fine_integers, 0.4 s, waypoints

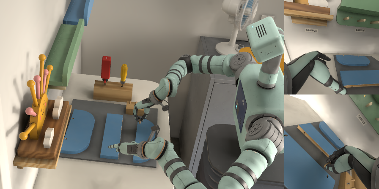R 468 -116 84, 0 0 -100, 100 0 0, 0, tips 13 34 104, 20 49 105, 5 44 105. L 522 138 144, 23 -73 -64, -95 -30 0, 61, tips 13 11 103, 13 -89 104, 5 -36 62. Base. Camera 482 1256 1174, 0 -82 -57, -99 -7 11
46799,-11648,8385,22197,22192,52,7,1263,3385,10418,2008,4859,10527,544,4446,10521,52182,13775,14415,19882,-14614,9248,6092,1269,1065,10309,1324,-8944,10371,540,-3629,6228,0,0,0

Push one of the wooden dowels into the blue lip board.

46876,-1613,7961,22188,22212,88,0,1275,3660,10328,1949,4683,10502,543,4432,10495,52180,13821,14411,19867,-14612,9252,6092,1206,1057,10340,1356,-9019,10385,541,-3661,6188,7,-12,0
